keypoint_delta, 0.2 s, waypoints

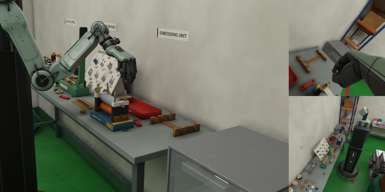R -67 305 1386, 11 99 -4, 78 -12 -62, 2, tips 19 46 148, 31 69 150, 7 64 149, -13 52 67. Base. Camera 534, 1 26 96, 100 -3 0

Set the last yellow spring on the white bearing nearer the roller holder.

R467505482492499498485502502t502512496i498490497m500497499r500500500 B500500500
